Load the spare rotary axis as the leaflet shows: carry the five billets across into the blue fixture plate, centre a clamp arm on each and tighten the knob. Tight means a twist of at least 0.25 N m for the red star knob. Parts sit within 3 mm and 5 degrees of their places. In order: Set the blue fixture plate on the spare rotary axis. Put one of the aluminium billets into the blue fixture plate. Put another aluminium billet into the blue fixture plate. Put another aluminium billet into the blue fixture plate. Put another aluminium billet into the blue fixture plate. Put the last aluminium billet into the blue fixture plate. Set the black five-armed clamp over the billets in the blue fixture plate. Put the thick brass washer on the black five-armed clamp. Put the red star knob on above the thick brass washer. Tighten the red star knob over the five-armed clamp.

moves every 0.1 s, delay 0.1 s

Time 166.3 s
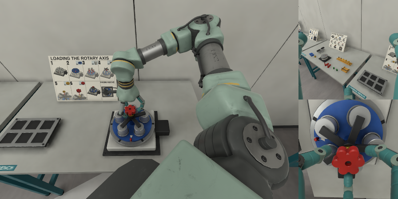C546 R478619349500600500524500597064t500460646i535521646m465520646e544538361 L362510235435507576567457561142t500582647i571459647m429459647e398538128 E454546

R501499500500428500500e494488498
R502499500500432499500
R501499500500453500500
R501499499500476500500
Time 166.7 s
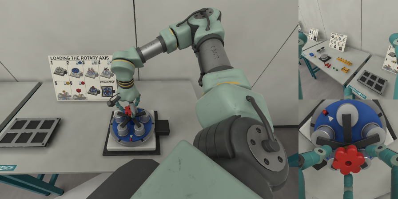C546 R478618349500600500447500585064t500460646i535521646m465520646e543534361 L362509235435507576567457561142t500582647i571459647m429459647e398538128 E454546

hold
hold
hold
R501499500500499500500t500504500i497498500m503498500
Rt500505500i496497500
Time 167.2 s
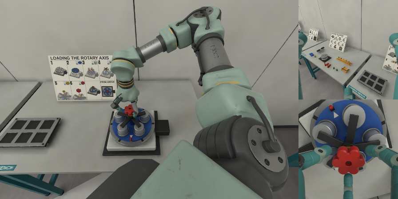C546 R478619349500600500442500581064t500460646i535521646m466520646e543534361 L362509235435507576567457561142t500582647i571459647m429459647e398538128 E454546

Rm504498500
Rt500505500i496498500m504498500
Rt500505500i496498500
R501499499501504500500t500505500i496498500m503498500
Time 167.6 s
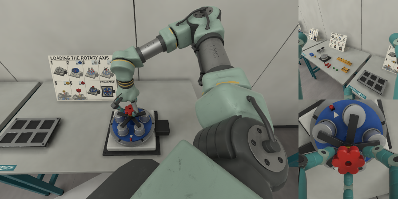C546 R478619349500600500441500581053t500466646i530518646m470517646e543534361 L362509235435507576567457561142t500582647i571459647m429459647e398538128 E454546

R501499499501523500500t500505500i497498500m503498500
R501499499500545500500t500505500i497498500m503498500
R501499500500561500500t500499500i497498500m503498500
R501499500500567501500t500499500i501500500m503498500
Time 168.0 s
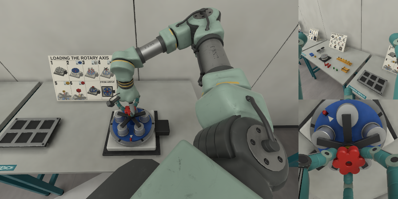C546 R478619349500600500471500596045t500471647i528516646m473516646e543534361 L362509235435507576567457561142t500582647i571459647m429459647e398538128 E454546

R501499500500569501500m503498501
R501500500500569501500t500506498i493497498m505497498e501508501
R501500500500569500500t500519493i478488491m520489491
R501499500500569500500t500529486i466481480m532482480
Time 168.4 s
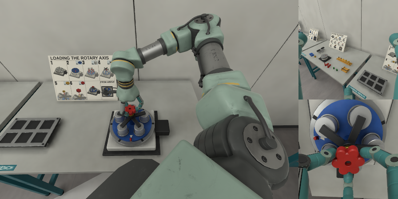C546 R478619349500600500559500580040t500472646i525514646m476514646e544539362 L362509235435507576567458561142t500582647i571459647m429459647e398537128 E454546

R501499500500569500500t500530485i466480478m534480477
R501499500500569501500t500529485
R501498500500569501500i468481479
R501498500500569501500
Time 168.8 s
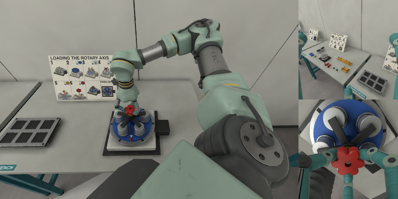C546 R478619349500600500598500520037t500473645i523513645m477513645e545542362 L362509235435507576567457561142t500582647i571459647m429459647e398537128 E454546

R501498500500569500500
R501498500500569500500e501509501
R501498500500569500500
R501498500500569500500
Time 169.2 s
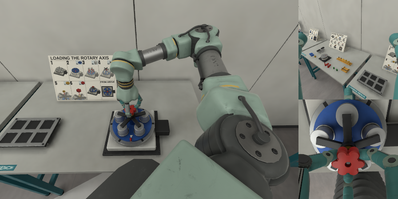C546 R478619349500600500581500441037t500474645i523514645m477513645e546546362 L362509235435507576567457561142t500582647i571459647m429459647e398538128 E454546

R502498500500569500500
R502498500500569500500e500509500
R502498500501569500500
R501498500501569500500
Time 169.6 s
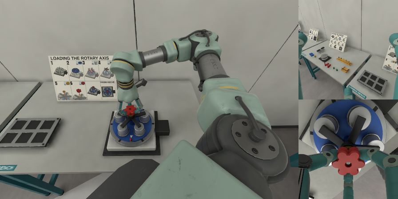C546 R478619349500600500510500400037t500474645i523514645m477514645e547550362 L362509235435507576567457561142t500582647i571459647m429459647e398538128 E454546

R501498500500569501500
R501498500500569501500i469480479m533479477
R502498500500569501500
R502498500500567500500e500507500
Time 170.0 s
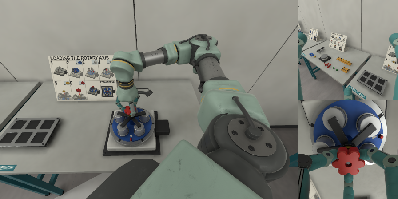C546 R478619349500600500433500426037t500474645i523514645m477514645e547554362 L362509235435507576567457561142t500582647i571459647m429459647e398537128 E454546

R502497500500556500500
R501497500500543500500
R502497499500533500500m531477477
R502497499500530500500
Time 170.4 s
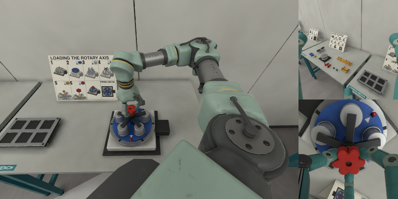C546 R478619349500600500401500486037t500474645i525512645m479515645e548557362 L362509235435507576567457561142t500582647i571459647m429459647e398537128 E454546

R502497499500529500500
R502497499500528500500i466482478m529476477e498512499
R502497499500520500500
hold
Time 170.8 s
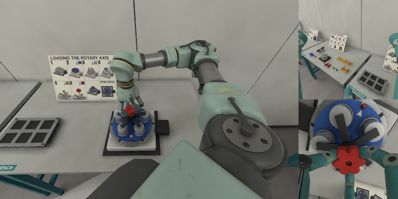C546 R478619349500600500401500514037t500474645i526511645m480515645e548559362 L363509235435507576567457561142t500582647i571459647m429459647e398538128 E454546

Ri464484479m528474478
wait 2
Rt500515494i480491491m516487491
R501497498t500499500i500499500m501500500
Rt500498500i501500500m499501500
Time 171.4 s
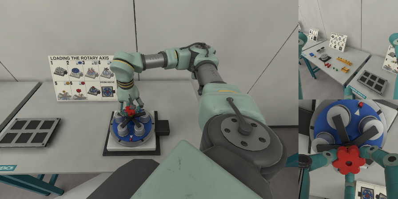C546 R478619349500600500402500519038t500473646i526512646m480516645e548561361 L363510235435507576567457561142t500582647i571459647m429459647e398538128 E454546

R501497498501500500500t500498500i501501500m498501500
Rt500497500i502502500m497501500
R501496499t500492500i505505500m492503500
R501484499t500481500i513511500m481507500
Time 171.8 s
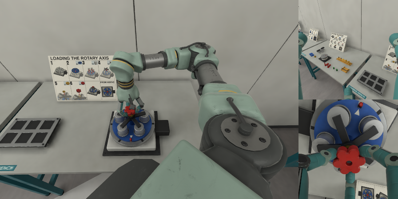C546 R478619349500600501402500519046t500469646i529513646m476518646e548560362 L362510235435507576567457561142t500582647i571459647m429459647e398538128 E454546

R503468502t500476500i519514500m476510500
R511451508504497501500t500474500i522515500m475512500
R521441517508493501500t500480500i519512500m480510500
R534446529514488501500m488506500
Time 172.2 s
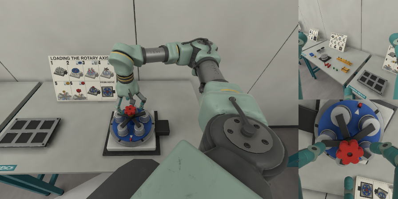C546 R479610350500600502402499518092t500445646i547526647m454527647e549556362 L362510235435507576567457561142t500582647i571459647m429459647e398538128 E454546

R546458540519483501500i505503500
R554475548523480499500
R558487551525479498500
R555494548524480497500
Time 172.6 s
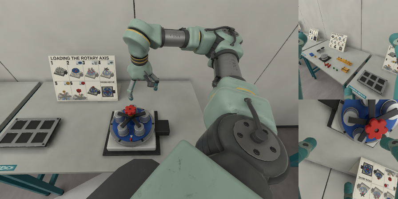C546 R493594363496597522400496500118t500433646i558533647m442533647e565547358 L362510235435507576567457561142t500582647i571459647m429459647e398538128 E454546

R549497543522482496500
R539497535518486496500
R529498526514490496500
R517498515509494497500
